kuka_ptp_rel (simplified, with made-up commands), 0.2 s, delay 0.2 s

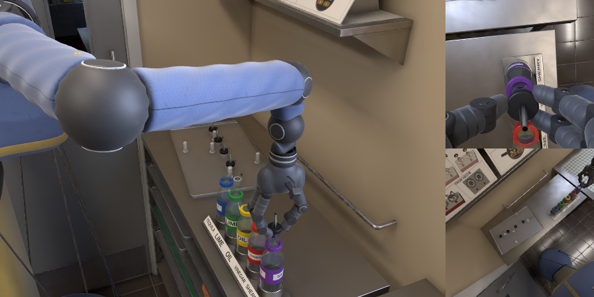R joints 114 76 -124 109 -80 2 -51, 599 -608 234, -3 -1 -100, -99 13 3, 23, tips 0 -23 176, 15 23 178, -15 23 178. Torso joints 904. Base. Camera 197 -1327 919, 30 81 -50, 94 -35 0

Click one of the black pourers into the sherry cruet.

PTP_REL {A1 -0.48, A2 0.00, A3 -0.06, A4 -0.05, A5 0.47, A6 -0.25, A7 -0.04}
GRIP(8.6)
